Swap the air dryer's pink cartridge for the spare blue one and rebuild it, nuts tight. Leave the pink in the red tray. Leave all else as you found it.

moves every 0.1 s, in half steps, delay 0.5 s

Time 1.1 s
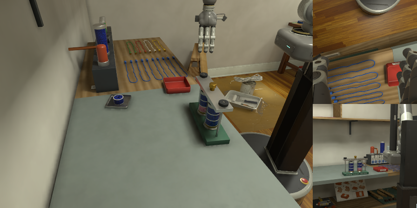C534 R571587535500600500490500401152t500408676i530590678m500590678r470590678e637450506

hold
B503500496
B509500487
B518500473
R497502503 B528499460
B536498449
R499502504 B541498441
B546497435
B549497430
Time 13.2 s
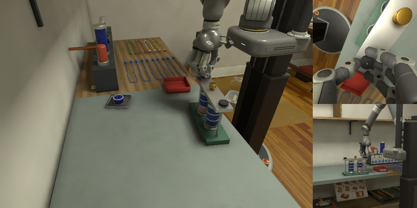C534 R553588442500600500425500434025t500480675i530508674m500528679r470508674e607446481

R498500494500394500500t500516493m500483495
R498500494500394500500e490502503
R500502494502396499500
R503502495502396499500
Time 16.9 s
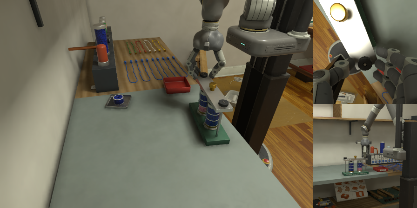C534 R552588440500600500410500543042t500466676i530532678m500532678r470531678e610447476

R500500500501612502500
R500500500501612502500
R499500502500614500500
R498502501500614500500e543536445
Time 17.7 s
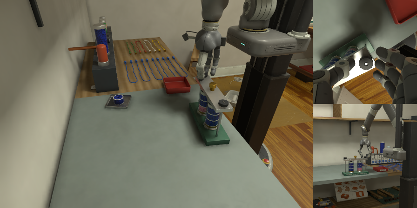C534 R552588440500600500556500583042t500466676i530532678m500532678r470531678e622453462

R500500500
R500500500500498500500t500508500i500492500m500491500r500492500
R500500500500496500500t500511500i500489500m500488500r500489500
R498500501500488500500t500504500i500497500m500497500r500498500
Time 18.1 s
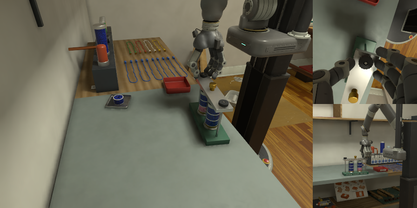C534 R552588440500600500594500535042t500466676i530532678m500532678r470531678e629459453

R498500499500474500500t500501499m500499499r500501500
R498500499500448500500t500504498i500500499m500497498r500500499
R500500500500418500500t500511496i500496498m500493497r500495498
R500500500500398500500i500495498
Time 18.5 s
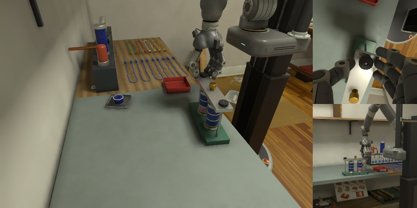C534 R551588440500600500594500535039t500468676i530530678m500530678r470530678e629459453

R500500500500390500500t500511497i500494499m500490498r500494499
R501498502500390500500m500489498
R499498502498390501500i500497500m500488498r500496500
R499500502498390501500t500510497i500497500m500486497
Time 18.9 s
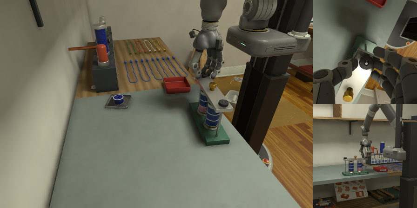C534 R551588440500600500584500555030t500474675i530526678m500528678r470525678e626456456

R499500502500390500500r500498500
R496500501500390500500t500511497i500498500r500498500
R496500501498390501500t500512496i500498500
R496500501498390501500m500485497r500498500
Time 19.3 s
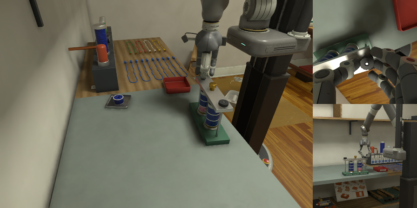C534 R552588440500600501518499598026t500478674i530519676m500528678r470519676e619451465

R496500501500390500500
R496500499500392500500
R496500499500394500500
R496500499500396500500e488498509
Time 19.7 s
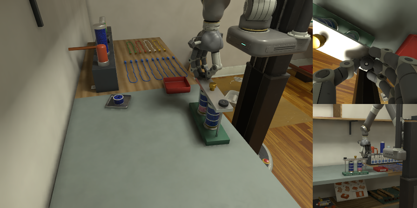C534 R553588440500600501439500579026t500478675i530517676m500527679r470516676e613448473

R495502497499396498500
R497502497499394498500
R497500497500394500500
R497502497500396500500
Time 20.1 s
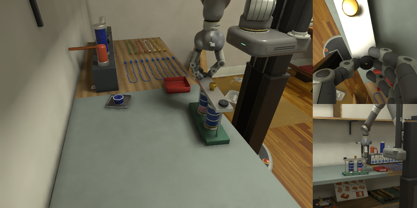C534 R553588441500600500400500508025t500477675i530515676m500526679r470514676e609446478

R497502497500396500500
R497500497499396498500
R499502496499396498500
R499502496500394500500
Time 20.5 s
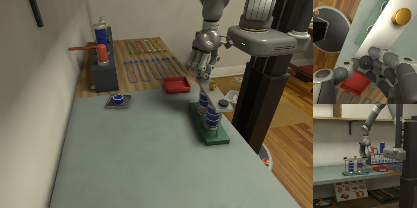C534 R552588441500600500425500434025t500477675i530515676m500526679r470514676e606446481

R501500496500394500500e493502504
R501502496500396500500
R501502496502396499500
R501502498502396499500
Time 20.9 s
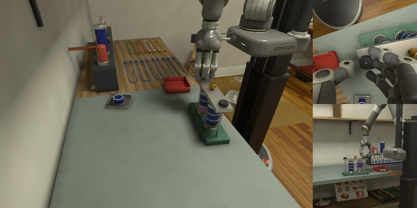C534 R552587441500600500495500400025t500477675i530515676m500526679r470514676e603445485

R501502498500396500500
R501500498500398500500
R502502499500428500500t500511496m500487496r500501500
R500502500500470500500
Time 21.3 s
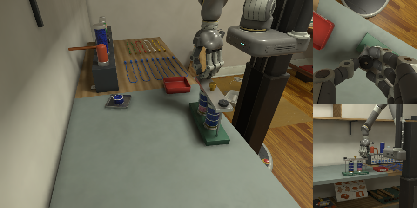C534 R551587441500600499569500427025t500477675i530515676m500526679r470514676e601445486

hold
Rt500512496i500499500m500485496r500499500
Rm500486496
Rt500505499m500494499
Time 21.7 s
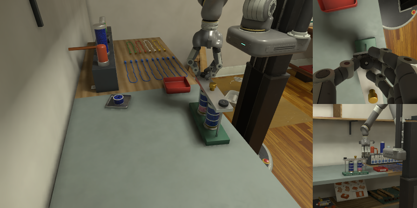C534 R551587440500600500600500498025t500477675i530515676m500526680r470514676e598446489

R502502501500502500500t500499500i500501500m500501500r500501500
R502502501500510500500t500498500i500503500m500502500r500503500
R502502501500522500500t500497500i500504500m500503500r500504500
R502500501500548500500t500496500i500505500m500504500r500505500
R500500500500580500500t500491500i500511501m500508499r500512501
